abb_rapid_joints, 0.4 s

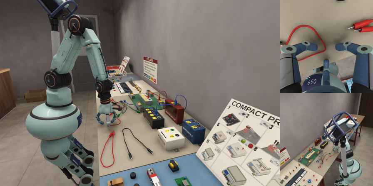R joints 36 24 135 15 15 97, 258 -207 14, 0 -1 -100, -84 -54 0, 52, tips 0 -34 135, 30 17 135, -30 17 135. Torso joints 287. Base. Camera 242 -1034 499, 25 91 -33, 96 -27 -1
MoveAbsJ [36.2,24.2,135.0,14.9,15.2,97.3], vmax, fine, tool0;
g_MoveTo 52.0;
Set_thumb [0.0,-33.6,134.5];
Set_index [29.6,17.1,134.6];
Set_middle [-29.7,17.0,134.7];
Set_torso [287.2];
Set_base [0.0,0.0,0.0];

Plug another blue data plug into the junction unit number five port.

MoveAbsJ [36.3,23.1,135.1,14.0,16.2,98.2], vmax, fine, tool0;
Set_thumb [0.0,-34.5,134.7];
Set_index [30.4,17.7,134.6];
Set_middle [-29.7,16.9,134.8];
